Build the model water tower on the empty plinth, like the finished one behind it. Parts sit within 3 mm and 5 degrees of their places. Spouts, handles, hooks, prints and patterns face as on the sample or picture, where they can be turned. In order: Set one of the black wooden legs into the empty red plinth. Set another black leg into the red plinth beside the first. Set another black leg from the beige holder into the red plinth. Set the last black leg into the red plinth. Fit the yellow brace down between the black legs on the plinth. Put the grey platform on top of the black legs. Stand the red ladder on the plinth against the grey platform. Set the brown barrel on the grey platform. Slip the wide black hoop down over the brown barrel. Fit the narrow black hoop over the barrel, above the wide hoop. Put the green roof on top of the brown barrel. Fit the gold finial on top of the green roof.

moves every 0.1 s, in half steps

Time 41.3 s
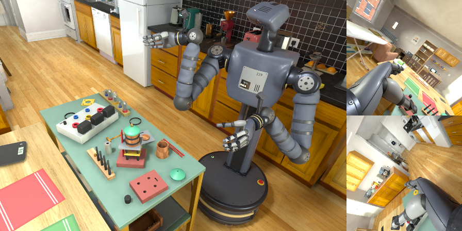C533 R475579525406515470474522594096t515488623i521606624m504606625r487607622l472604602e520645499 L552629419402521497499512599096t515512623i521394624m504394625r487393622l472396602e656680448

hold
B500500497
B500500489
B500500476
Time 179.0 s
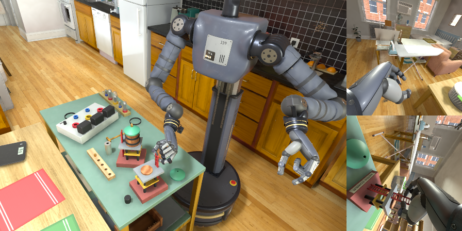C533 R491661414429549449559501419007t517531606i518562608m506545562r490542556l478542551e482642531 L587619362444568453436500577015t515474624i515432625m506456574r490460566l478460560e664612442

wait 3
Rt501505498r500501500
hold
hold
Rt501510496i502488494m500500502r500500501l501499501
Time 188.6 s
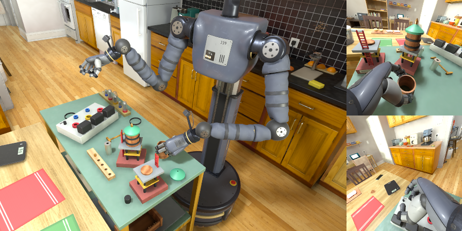C533 R405619503468568434410500544016t517525606i517568608m506543574r490540566l479539560e489648551 L498684458455574550574500567049t515487624i523422625m506422625r490460561l479460555e618643446

L500498500r500500497l500500498
L500490500
L500478498r500499498l500499498
L498460494500498500500e501492486
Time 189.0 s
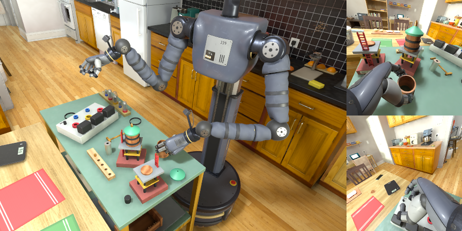C533 R405619503468568434410500544016t517525606i517568608m506543574r490540566l479539560e489648551 L498681458455574550574500567049t515487624i523422625m507422625r490460558l479460553e618642444

L497444488500494500500e499492486
L493424476500488500500t500487499r499499499l500499499e495494488
L488410461500482500500
L485402451500480500500
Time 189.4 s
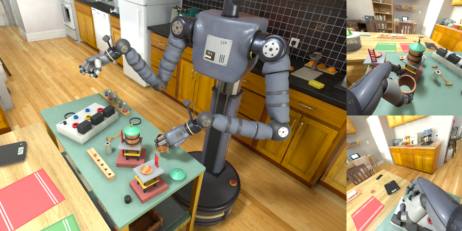C533 R405619503468568434410500544016t517525606i517568608m506543574r490540566l479539560e489648551 L496666453451574545568500573049t515487624i523423625m507422625r490459557l478458552e617641442

L485400447500476500500r500499499
L484402441500474500500
L482406437500470500500e451490479
L478416427500466500500
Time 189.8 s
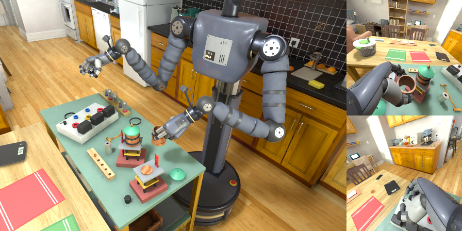C533 R405619503468568434410500544016t517525606i517568608m506543574r490540566l479539560e489648551 L493646440443574535553500585049t515487624i523423625m507422625r490458556l478458551e609640439

L475432418500462500500
L473458412500460500500
L473482410500460500500
L475502416500462500500e456494499
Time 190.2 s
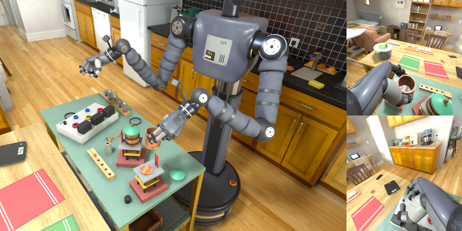C533 R405619503468568434410500544016t517525606i517568608m506543574r490540566l479539560e489648551 L487636421435574518527500596049t515487624i523423625m507422625r490458556l478458551e597638437

L478516429498466500500
L485528449498476500500
L492540469500486500500
L497554484500492500500
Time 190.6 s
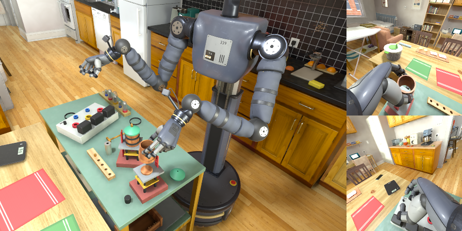C533 R405619503468568434410500544016t517525606i517568608m506543574r490540566l479539560e489648551 L484641408433574506509500600049t515487624i523423625m507422625r490458556l478458551e592639438

L498562492
L500550498
L500532500
L500514500
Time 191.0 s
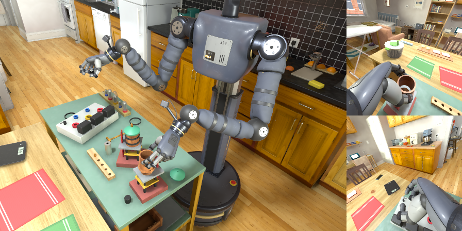C533 R405619503468568434410500544016t517525606i517568608m506543574r490540566l479539560e489648551 L484652407433574505507500600049t515487624i523423625m507422625r490458556l478458551e594641442

L500506500
hold
hold
hold
L500504502500498498500e498496496
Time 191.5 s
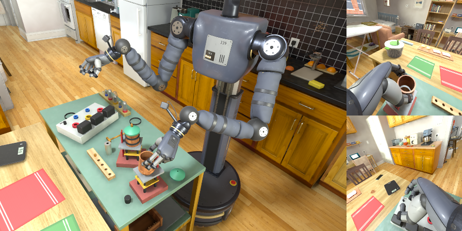C533 R405619503468568434410500544016t517525606i517568608m506543574r490540566l479539560e489648551 L484653407433574505507500600049t515487624i523423625m507422625r490458556l478458551e594641442

L498510502t502487499m499506499r500499499
L498514502500500498500
L500516502
L500514500
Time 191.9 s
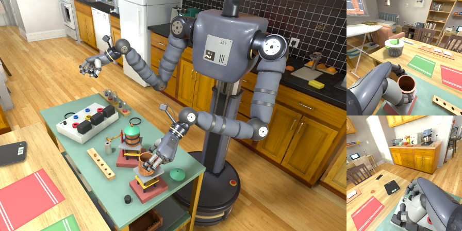C533 R405619503468568434410500544016t517525606i517568608m506543574r490540566l479539560e489648551 L483655408434575505506500600049t516487625i523422625m506422625r490457556l478458551e594641442

L500512500
L500508500
hold
hold
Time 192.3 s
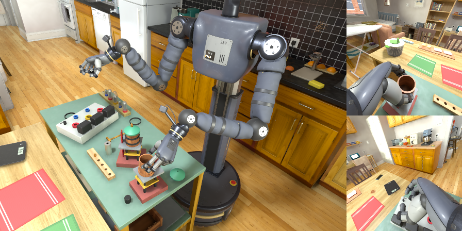C533 R405619503468568434410500544016t517525606i517568608m506543574r490540566l479539560e489648551 L483657407434575504507500600049t516487625i523423625m506422625r490457556l478458551e594641443

Lt500487499
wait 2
Lt500478496i500510499m500510498r500500501
Lt500479497
Lt500493500i500503500m500503500r499500500
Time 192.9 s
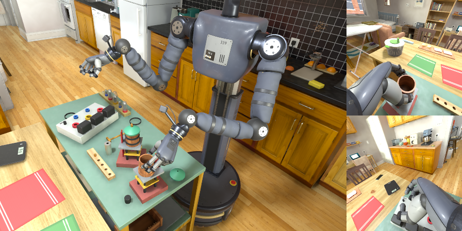C533 R405619503468568434410500544016t517525606i517568608m506543574r490540566l479539560e489648551 L483657407434575504506500600049t516486625i524423625m506422625r490457556l478458551e594641443

Lt500501500i499499500m500499500r500500499
Lt500503500i499497500m500498500
Lt500503500i499496500m500496500
Lt500504500i500496500m500496500
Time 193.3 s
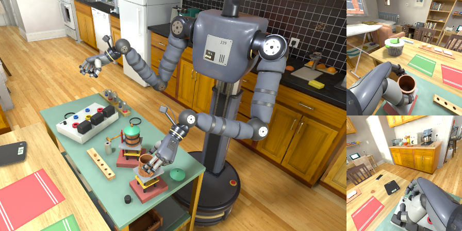C533 R405619503468568434410500544016t517525606i517568608m506543574r490540566l479539560e489648551 L483657407434575505506500600056t516490625i523419625m506419626r490458556l478458551e594641443

Lt500507500i500491500m500491500r500501504l500501501
Ll501502505
Lt499503500r500502507l500501504
Ll500501502
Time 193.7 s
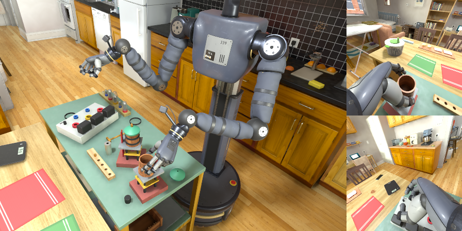C533 R405619503468568434410500544016t517525606i517568608m506543574r490540566l479539560e489648551 L483657407434575505506500600069t515496625i523411625m506411626r490460563l478460555e594641443

Lr500500504l500500502
Lr500500502
Lr500500502
Lr500500502l500500502
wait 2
Rt500498504i499504506m500500504r500500501 Ll501500501
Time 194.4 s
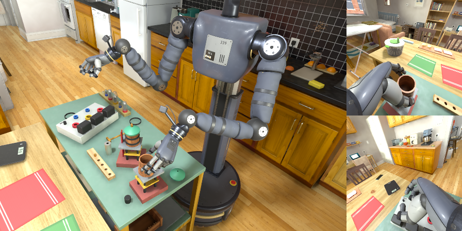C533 R405619503468568434410500544016t517525606i517568608m506543574r490540566l479539560e489648551 L483657407434575505506500600069t515495625i523411625m506411626r490459566l478460558e594641443

Rt501489514i498515515m499502520r500498511l500499504
Rt502475517i500529516m498522542r498512541l500501526
Rt501470512i502531508m498555544r497546553l497523546 Ll500501501
Rt498476503i505519501m499553528r497564540l492558539
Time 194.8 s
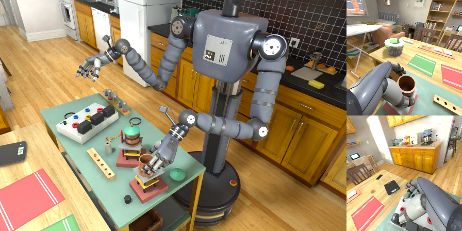C533 R405619503468568434410500544078t519497624i517602625m504579623r487566618l478549599e489648551 L483657407434575505506500600069t515495625i523411625m506411626r490459566l479461559e594641443

Ri504506500m500535508r499553514l493562515
Rt497494499i503502500m500517500r501523500
Rm500509500r501510498l500514494
Rt499498500l500505497
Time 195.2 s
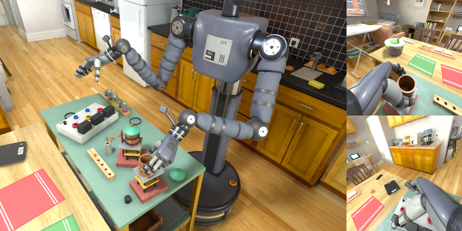C533 R405619503468568434410500544096t515488623i521605624m504605626r488605622l472602603e489648551 L483657407434575505506500600069t515495625i523411625m506411626r490460566l479461560e594641443

Rr500503499
Rt500508501i500496501m500496499r500496500l500499501 L502498500
R506506502502496500500i500491502m500495500r500493500l500496502 L506490500
R514514505506490502500t500511503i500493502r500493500l500495503 L512478499
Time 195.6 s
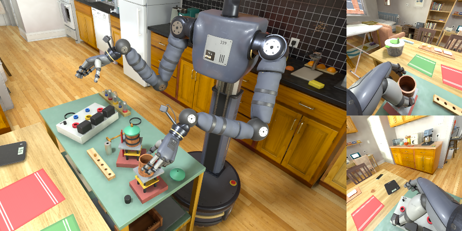C533 R406620503469569434409499542090t515495624i521599626m504602625r488601622l472601604e489648552 L484656407434575505506500600069t515495625i523411625m506411626r490460566l479461560e595641442

R523526509512482505500t500503500i500497500m500497500r500498500l500501500 L524462497
R535536514516474505500t500502500i500498499m500495500r500496500l501500500 L537448492500498500500
R547548519522464507500t500500499l500496502 L557450481500492500500e535494482
R555558521525456510500t500508501i500497501m500497500 L576460469498486502500e551496485
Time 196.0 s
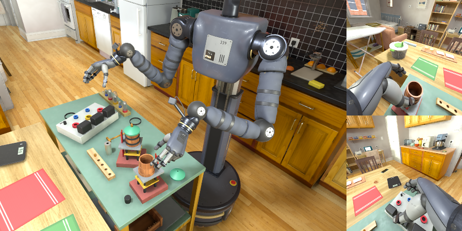C533 R414629507480576439403490520083t515498625i521596625m504597625r488597622l472598606e496649564 L494646405434575502503500600069t515495625i523411625m506411626r490460566l479461560e599640440

R557562521527452510500t501521500i500490501m500494500 L593468459498480502500e565498490
R557562519528452508500t500498500i500500499m500499500 L603470454500478502500e570496494
R555562519528454508500t500491499i500503499 L605472452500476504500e574492496
R555560519527454510500 L605472450500476504500
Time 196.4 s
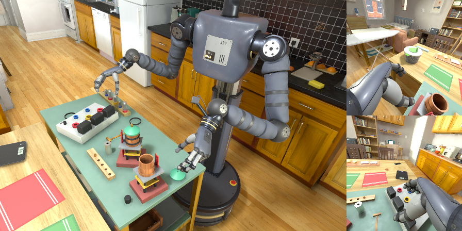C533 R426643512493587451403483483080t515500625i521595625m504595625r488596622l472597606e505645585 L515640395433573490486500599069t515495625i523411625m506411626r490460566l479461560e614639439

R555560517527452510500 L605470450498476502500
R557560517528452508500 L607470450498476502500
R557562517530452508500 L605470452500476504500e572478500
R555562517529452510500 L605472452500474502500e570474500
